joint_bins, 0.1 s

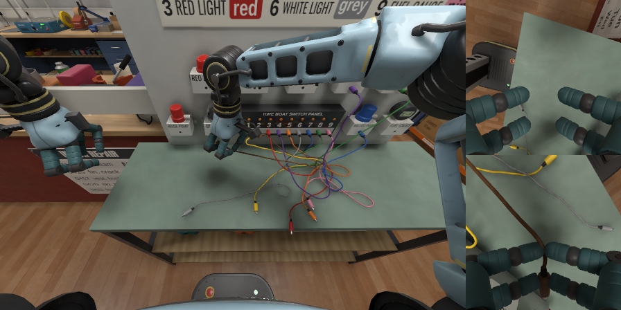R joints 128 9 -116 88 -51 75 105, 441 16 173, 1 1 -100, -77 64 0, 0, tips 19 -7 108, 19 9 109, -19 12 108, -19 -11 108. L joints 122 80 -95 120 -71 110 59, 363 328 221, 0 0 -100, 96 27 0, 25, tips 19 21 109, 19 -21 109, -19 -21 109, -19 21 109. Torso joints 644. Base. Head 0 48. Camera 132 2 502, 67 0 -75, 0 -100 0

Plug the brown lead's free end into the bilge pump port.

128 128 128 129 128 128 128 0 128 128 128 128 128 128 128 128 128 128 128 128 128 128 128 128 128 128 128 59 128 128 128 128 128 128 128 128 128 128 128 128 128 128 131 128 128 128
